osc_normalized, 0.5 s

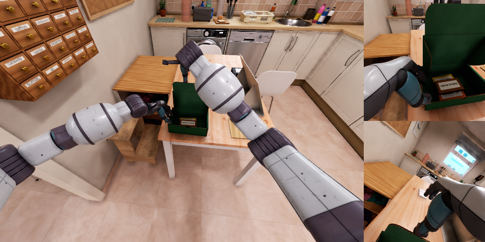R 903 27 1039, 32 -1 -95, 95 -5 32, 100, tips 21 -2 153, 30 118 155, 6 118 154. L 755 121 832, -1 -50 -86, -100 -7 5, 40, tips 22 -28 153, 30 -88 154, 5 -89 154. Base. Head 4 48. Camera 200 5 1425, 67 5 -74, 7 -100 0

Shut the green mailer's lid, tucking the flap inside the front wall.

[-0.381, 0.025, -0.099, 0.002, 0.026, 0.000, -0.68, 0.000, 0.000, 0.000, 0.000, 0.000, 0.000, 0.000, 0.000, 0.000, 0.001, 0.005, -0.001, 0.000, 0.000, 0.000, 0.62, 0.042, -0.026, 0.000, 0.003, 0.033, -0.004, -0.004, 0.014, 0.000, 0.000, 0.000, 0.000, 0.000, 0.000]
